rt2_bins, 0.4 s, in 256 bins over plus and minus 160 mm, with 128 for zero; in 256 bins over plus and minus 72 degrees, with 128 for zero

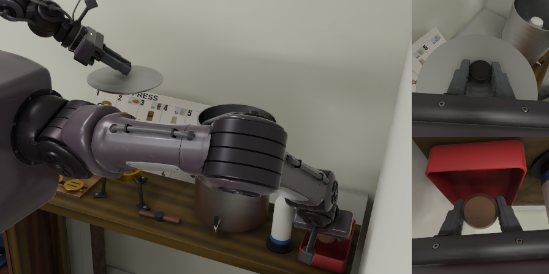R 466 -550 51, 65 0 -76, -9 99 -8, 43. L 489 -3 311, 50 -66 -56, -80 -60 0, 29. Base. Camera -478 -738 751, 79 41 -46, 48 -88 4

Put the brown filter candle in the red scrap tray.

0 123 126 108 128 128 128 122 128 128 128 128 128 128 253 128 128 128
